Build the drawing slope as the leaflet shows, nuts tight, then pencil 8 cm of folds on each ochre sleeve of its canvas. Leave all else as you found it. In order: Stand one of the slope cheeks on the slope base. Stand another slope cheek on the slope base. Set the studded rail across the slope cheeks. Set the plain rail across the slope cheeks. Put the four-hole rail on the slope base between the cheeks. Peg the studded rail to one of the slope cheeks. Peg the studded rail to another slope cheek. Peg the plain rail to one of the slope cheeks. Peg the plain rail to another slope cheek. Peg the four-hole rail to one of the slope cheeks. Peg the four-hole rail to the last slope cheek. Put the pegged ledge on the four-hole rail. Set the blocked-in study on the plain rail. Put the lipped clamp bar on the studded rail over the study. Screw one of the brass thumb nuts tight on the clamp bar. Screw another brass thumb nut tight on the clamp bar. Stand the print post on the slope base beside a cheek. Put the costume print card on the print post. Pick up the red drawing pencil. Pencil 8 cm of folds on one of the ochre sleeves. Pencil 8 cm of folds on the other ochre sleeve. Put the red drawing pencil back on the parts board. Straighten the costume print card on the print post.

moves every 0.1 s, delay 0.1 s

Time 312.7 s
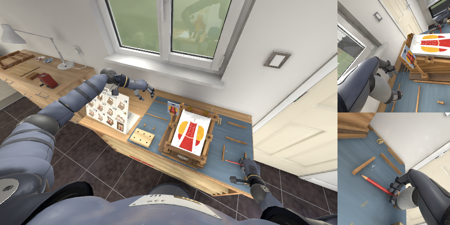C552 R607682293522594526527468591002t515539624i524556626m506556625r490540561l479540555e597602191 L463614371526596506406526479040t515481625i524426626m506425625r490460566l479461559e387579299 E506552

R500497500
R500495500r500501497l500501498
R501494500
R500496500
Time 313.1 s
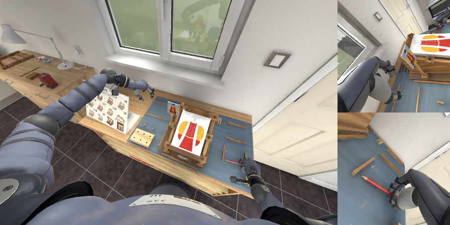C552 R607681293522594526528468591002t515539624i524556626m506556625r491540559l479540553e598602190 L463614371526596506406526479040t515481625i524426626m506425625r490460566l479461559e387579299 E506552

Rt501512496r499501499l500501499
hold
R500500500
R500498500r500501499l500500499
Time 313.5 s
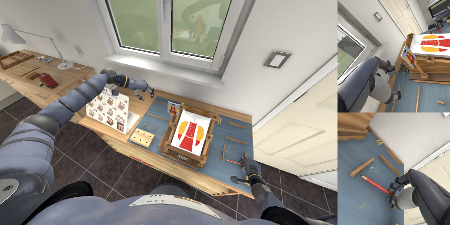C552 R607680294522594526528468591002t515538624i524556626m506556625r490542557l478542552e599601190 L463614371526596506406526479040t515481625i524426626m506425625r490460566l479461559e387579299 E506552

R500492500
R499483502499500499500
R494471510494501495500
R487463518490502491500
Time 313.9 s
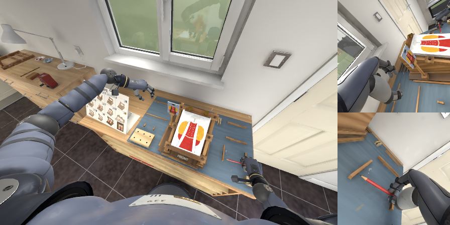C552 R607675294524594525527469591002t515538624i524556626m506556625r490542556l478542551e605597193 L463614371526596506406526479040t515481625i524426626m506425625r490460566l479461559e387579299 E506552

R482460522489501489500e523496534
R478459524489500487500e512507536
R475459524491498485500e501517535
R471461522494496485500
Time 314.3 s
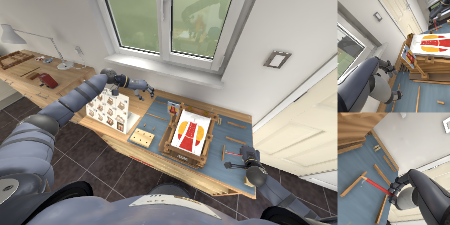C552 R599657303541591510523479595002t515538624i524556625m506556625r490542556l478542551e610600207 L463614371526596506406526479040t515481625i524426626m506425625r490460566l479461559e387579299 E506552

R467464518497494484500
R464467514500493484500
R461471509503492484500
R459475504505492485500
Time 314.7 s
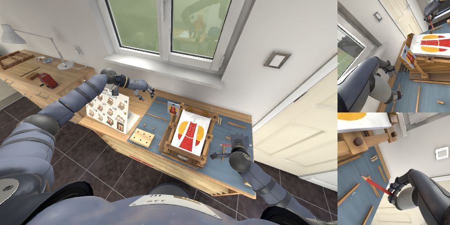C552 R585641311560579512510478597002t515538624i524556625m506556625r490542556l478542551e602611218 L463614371526596506406526479040t515481625i524426626m506425625r490460566l479461559e387579299 E506552

R458478501507492486500e479518512
R459480499509492487500
R460482498510492488500
R462487499511492489500
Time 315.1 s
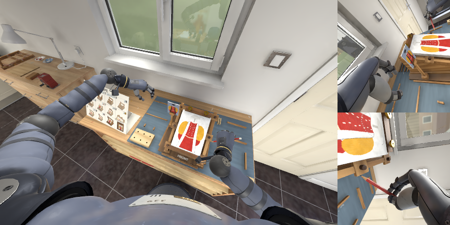C552 R567631312573562528492467594002t515538624i524556625m506556625r490542556l478542551e593618222 L463614371526596506406526479040t515481625i524426626m506425625r490460566l479461559e387579299 E506552

R466496501512492490500
R473503503511494493500
R486503502507497496500
hold
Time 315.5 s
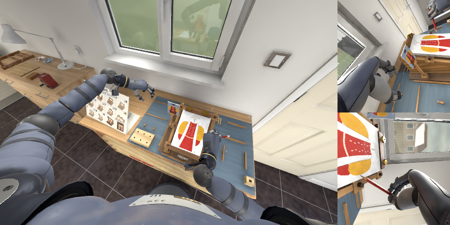C552 R554629313577547544478454586002t515538624i524556625m506556625r490542556l478542551e587621222 L463614371526596506406526479040t515481625i524426626m506425625r490460566l479461559e387579299 E506552

R501501500
hold
hold
hold
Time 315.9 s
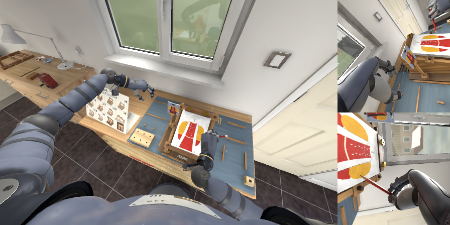C552 R554629313577546545478454586002t515538624i524556625m506556625r490542556l478542551e587621222 L463614371526596506406526479040t515481625i524426626m506425625r490460566l479461559e387579299 E506552

R501500500
R501501500
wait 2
R502504502e503499504
R503508504
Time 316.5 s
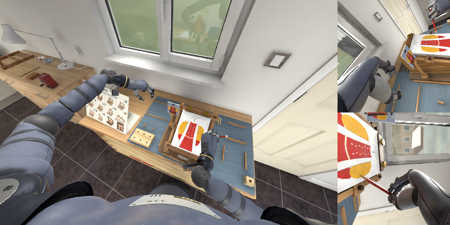C552 R554629314577546545478454586002t515538624i524556625m506556625r490542556l478542551e588621223 L463614371526596506406526479040t515481625i524426626m506425625r490460566l479461559e387579299 E506552

R503508504
R502506503
R501506503
R501505504
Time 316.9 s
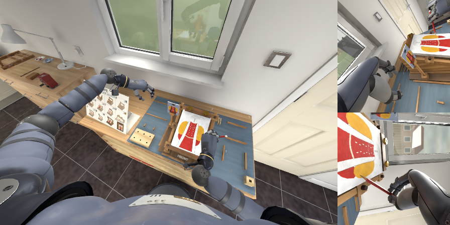C552 R555632315577546545478454586002t515538624i524556625m506556625r490542556l478542551e588620223 L463614371526596506406526479040t515481625i524426626m506425625r490460566l479461559e387579299 E506552

R506499510
R510493516
R511490519
R508490520
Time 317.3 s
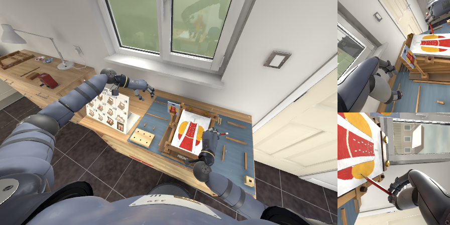C552 R558631320577546545478454586002t515538624i524556625m506556625r490542556l478542551e590620227 L463614371526596506406526479040t515481625i524426626m506425625r490460566l479461559e387579299 E506552

R504490522
R502490521
R499488510e499500512
R498488500
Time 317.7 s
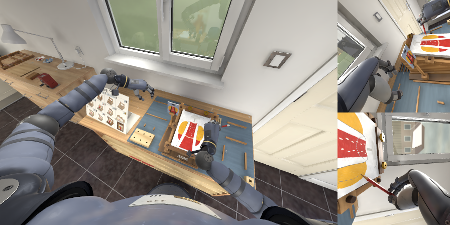C552 R560627329577546545478454586002t515538624i524556625m506556625r490542556l478542551e589621233 L463614371526596506406526479040t515481625i524426626m506425625r490460566l479461559e387579299 E506552

R496492499
R494497502
R495501504
R499505504
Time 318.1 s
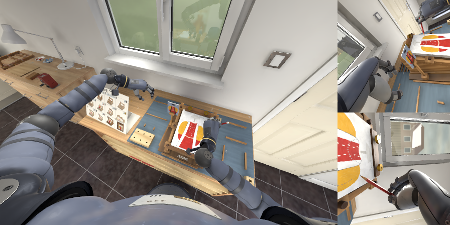C552 R558624329577546545478454586002t515538624i524556625m506556625r490542556l478542551e587621235 L463614371526596506406526479040t515481625i524426626m506425625r490460566l479461559e387579299 E506552

R501507503
R501507501
R498508491
R495511481
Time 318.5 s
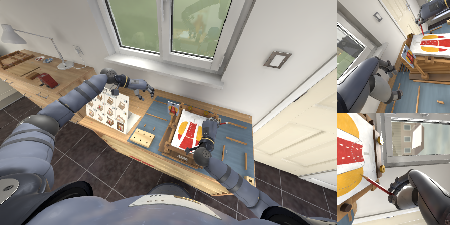C552 R558627330577546545478454586002t515538624i524556625m506556625r490542556l478542551e587621233 L463614371526596506406526479040t515481625i524426626m506425625r490460566l479461559e387579299 E506552

R493512477
R493511477
R494511478
R494510480e500499489
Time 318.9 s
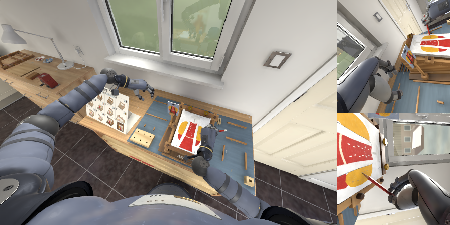C552 R555632320577546545478454586002t515538624i524556626m506556625r490542556l478542551e587622226 L463614371526596506406526479040t515481625i524426626m506425625r490460566l479461559e387579299 E506552

R496501486
R495492493
R482491502
R468495510
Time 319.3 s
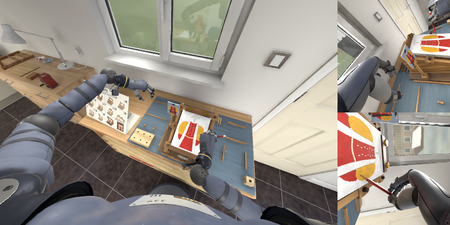C552 R552632315577546545478454586002t515538624i524556625m506556625r490542556l478542551e584623225 L463614371526596506406526479040t515481625i524426626m506425625r490460566l479461559e387579299 E506552

R462497515
R461497515e463511521
R461497514t501511497i498493497m500495498r500501500e464508521
R465497513e466506518
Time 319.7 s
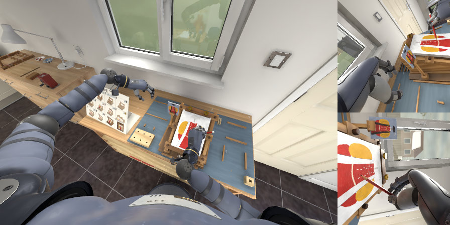C552 R536630321577546545478454586002t515538624i524556625m506556625r490542556l478542551e568628233 L463614371526596506406526479040t515481625i524426626m506425625r490460566l479461559e387579299 E506552

R479498508
R493499502
R500500500
hold
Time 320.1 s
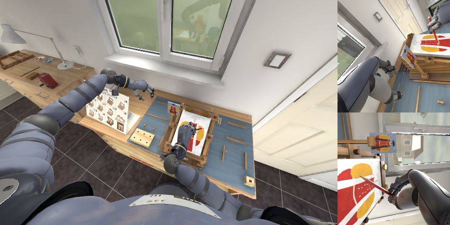C552 R528629324577546544478454586002t514538625i523555625m506556625r490543556l478542551e562629236 L463614371526596506406526479040t515481625i524426626m506425625r490460566l479461559e387579299 E506552

hold
hold
R500503502503503499500
R500507504506506498500
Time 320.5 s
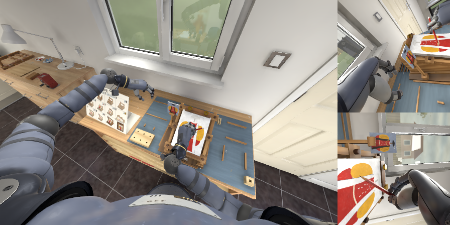C552 R528630324577546545478454586002t514538625i523555625m506556626r490543556l478542551e562629236 L463614371526596506406526479040t515481625i524426626m506425625r490460566l479461559e387579299 E506552

R500507504505504499500
R501507503
R501506502500500500500
R502505503
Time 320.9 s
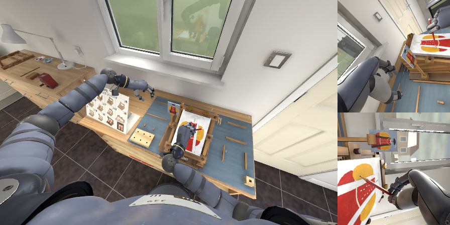C552 R528632326580542543481449584002t514538625i523555625m506556626r490543556l478542551e560629237 L463614371526596506406526479040t515481625i524426626m506425625r490460566l479461559e387579299 E506552

R505499510
R509493517
R511490521t502512496i500495498m499494497
R511489521
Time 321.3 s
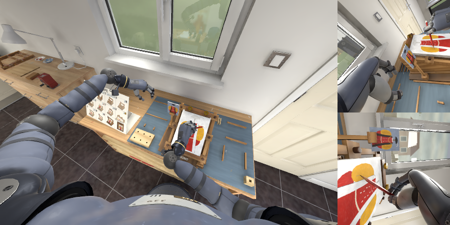C552 R531631331580542543481449584002t514538625i523555625m506556626r490543556l478542551e561629241 L463614371526596506406526479040t515481625i524426626m506425625r490460566l479461559e387579299 E506552

R511489521
R511489519
R506489509
R500488500
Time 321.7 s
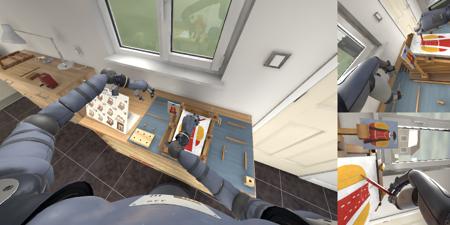C552 R536627340580542543482449584002t514538624i524555625m505556626r490543556l478542551e562628246 L463614371526596506406526479040t515481625i524426626m506425625r490460566l479461559e387579299 E506552

R494493498e497500504
R491498500e495500505
R495502502e496500503
R499505502e499499501
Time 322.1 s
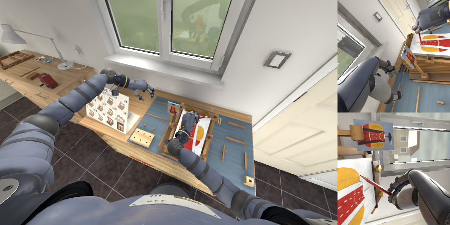C552 R533624340580542543481449584002t514538624i524555625m505556625r490543556l478542551e561628247 L463614371526596506406526479040t515481625i524426626m506425625r490460566l479461559e387579299 E506552

R501507502
R501507501
R495508494
R488509486
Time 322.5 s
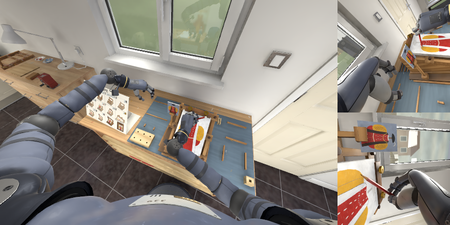C552 R533627340580542543481449584002t514538624i524555625m505556625r490543556l478542551e560628246 L463614371526596506406526479040t515481625i524426626m506425625r490460566l479461559e387579299 E506552

R487510482
R489511481
R493511479
R496509479
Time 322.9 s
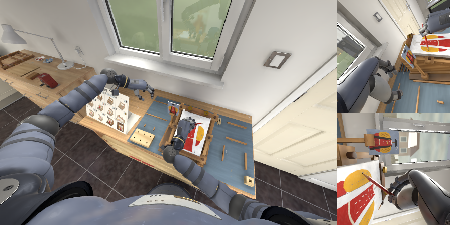C552 R528632332580542543481449584002t515538624i524556625m505556625r490543556l478542551e559629241 L463614371526596506406526479040t515481625i524426626m506425625r490460566l479461559e387579299 E506552

R497501485
R498493492
R498489495
R498489496
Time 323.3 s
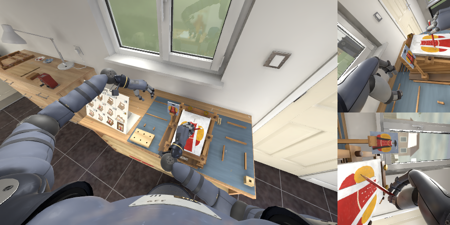C552 R527631327580542543481449584002t515538624i524556625m505556625r490543556l478542551e558629238 L463614371526596506406526479040t515481625i524426626m506425625r490460566l479461559e387579299 E506552

R499494497
R500498499
hold
hold
